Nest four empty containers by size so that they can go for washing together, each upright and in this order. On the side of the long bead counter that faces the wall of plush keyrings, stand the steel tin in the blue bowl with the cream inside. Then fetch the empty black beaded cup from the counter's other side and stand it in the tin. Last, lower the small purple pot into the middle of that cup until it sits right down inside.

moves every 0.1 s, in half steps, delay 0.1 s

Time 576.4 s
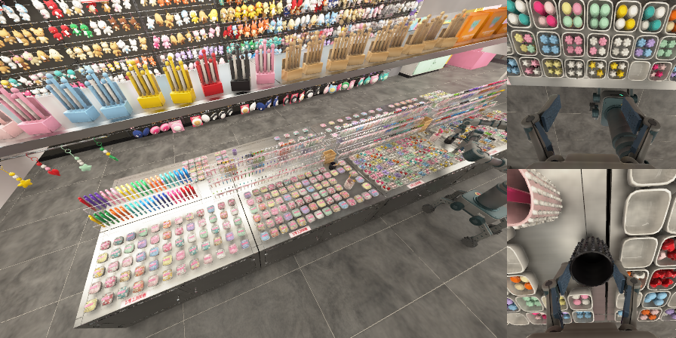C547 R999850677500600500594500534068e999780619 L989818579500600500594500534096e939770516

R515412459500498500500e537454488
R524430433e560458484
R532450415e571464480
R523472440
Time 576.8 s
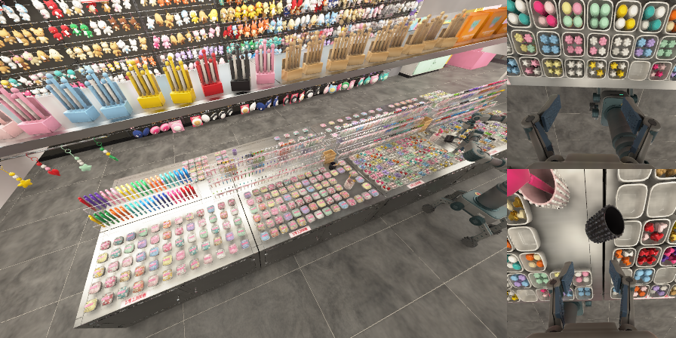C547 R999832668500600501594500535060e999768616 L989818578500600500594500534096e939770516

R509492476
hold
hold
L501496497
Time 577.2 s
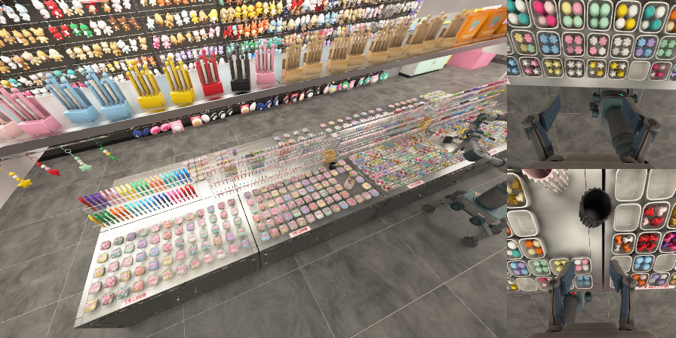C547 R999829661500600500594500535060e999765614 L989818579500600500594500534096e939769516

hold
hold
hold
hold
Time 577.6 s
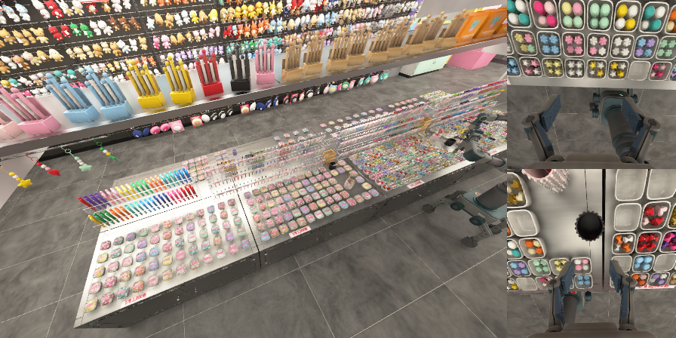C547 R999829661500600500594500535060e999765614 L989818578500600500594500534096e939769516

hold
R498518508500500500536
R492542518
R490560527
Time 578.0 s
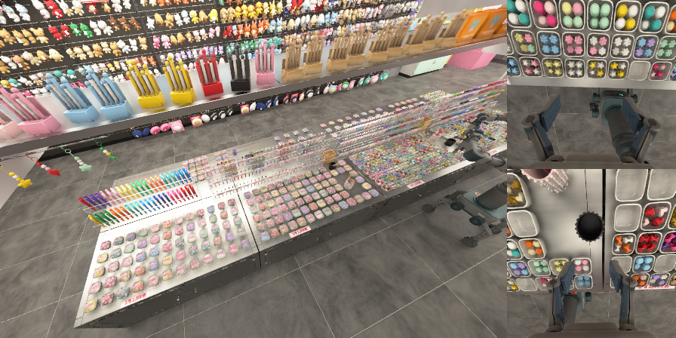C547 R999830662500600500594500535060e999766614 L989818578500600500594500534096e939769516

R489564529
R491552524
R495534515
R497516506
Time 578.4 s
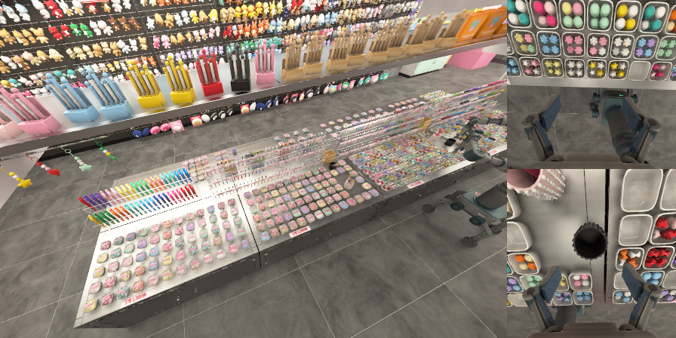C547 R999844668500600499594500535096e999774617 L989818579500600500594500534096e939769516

R500504500
R502498499
R502498499
L502498499
hold
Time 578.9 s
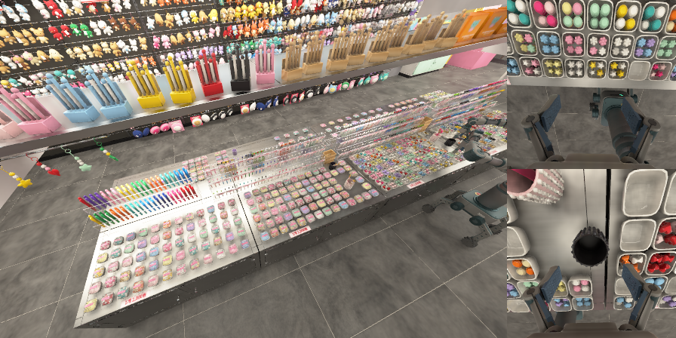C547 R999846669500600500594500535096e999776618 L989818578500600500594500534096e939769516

hold
R498518508e477512504
R496542516
R495548512
R498538504
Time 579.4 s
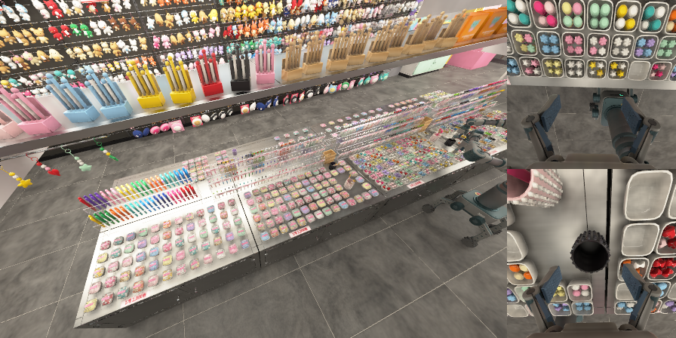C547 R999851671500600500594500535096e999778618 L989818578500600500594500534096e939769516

R500520500
hold
R501498497
R501498497500500500462
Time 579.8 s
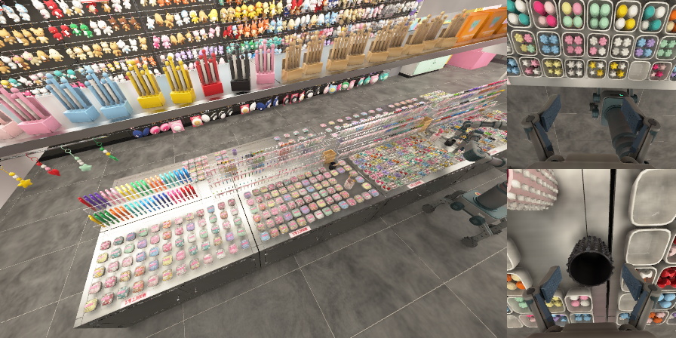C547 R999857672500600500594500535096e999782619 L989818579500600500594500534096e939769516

hold
hold
hold
hold
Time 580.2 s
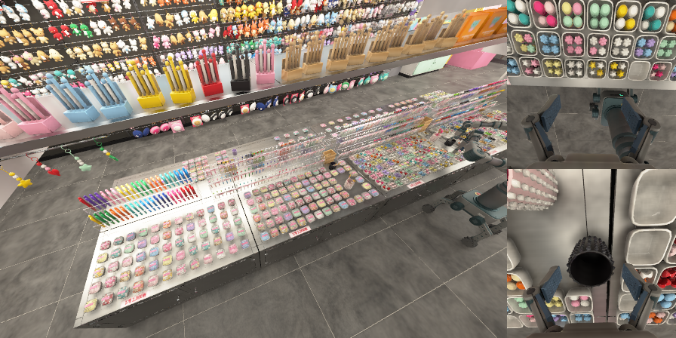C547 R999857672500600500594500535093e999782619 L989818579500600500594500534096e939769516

hold
hold
hold
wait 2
R503470498
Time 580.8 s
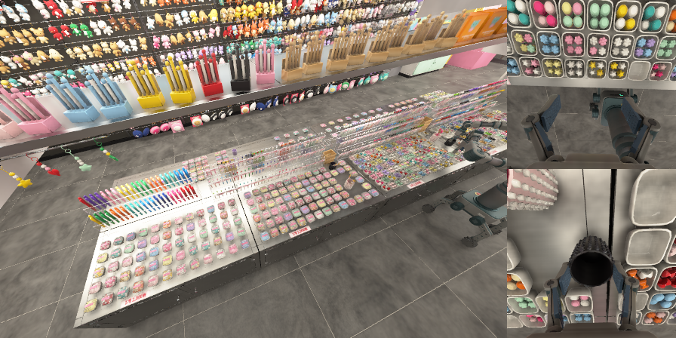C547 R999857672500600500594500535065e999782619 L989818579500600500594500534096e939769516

R503440498
R503414494e501460495
R505402485e507452492
R512406465e527452487
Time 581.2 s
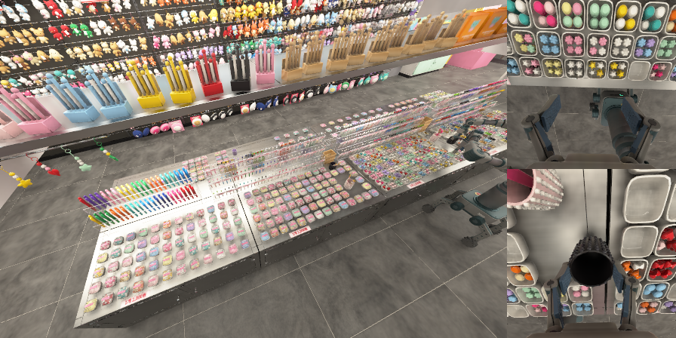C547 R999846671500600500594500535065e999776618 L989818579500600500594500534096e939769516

R520422442500500500500e546456483
R529444423
R535460413500500500500
R535468408
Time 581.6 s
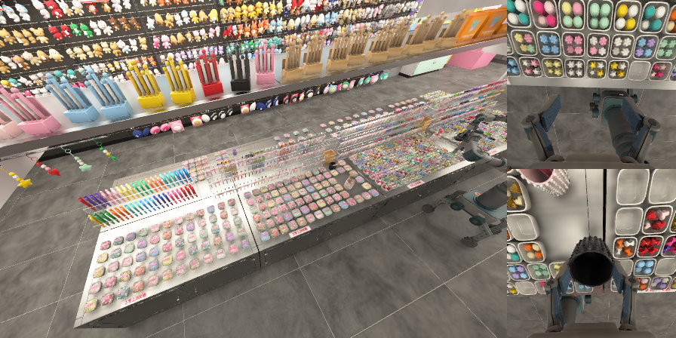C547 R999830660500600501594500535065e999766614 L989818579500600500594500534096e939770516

R534470407e558482473
R534472407e551482473
R534472407499500498500e551490473
R535474408e550492471
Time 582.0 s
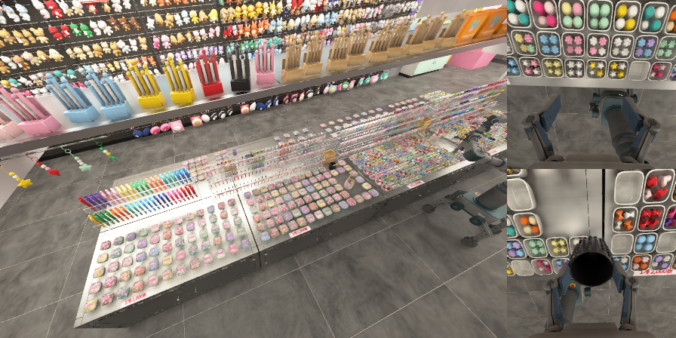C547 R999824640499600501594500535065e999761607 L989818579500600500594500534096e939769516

R532474415e544492472
R525478430
R518484451
R508492474
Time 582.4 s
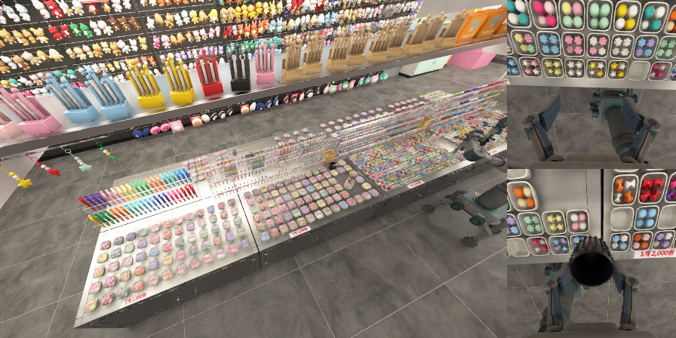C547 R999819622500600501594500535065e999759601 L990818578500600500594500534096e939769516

R503496489
R501496497500500500500
hold
R501496497
hold
